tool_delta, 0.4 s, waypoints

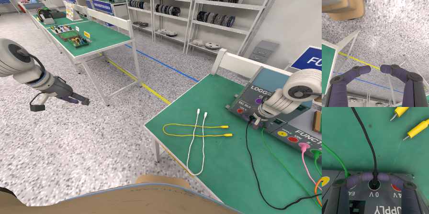R 466 487 307, 24 94 24, -71 0 70, 6, tips 0 -12 130, 0 11 130. L -335 340 306, 6 96 29, -98 0 20, 19, tips 0 18 130, 0 -17 130. Base. Camera 1383, 0 77 64, 100 0 0

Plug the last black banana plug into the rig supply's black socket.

R490500503500500500494t500511493i500482487 L501501500500500500499t500500500i500500500 B500500500
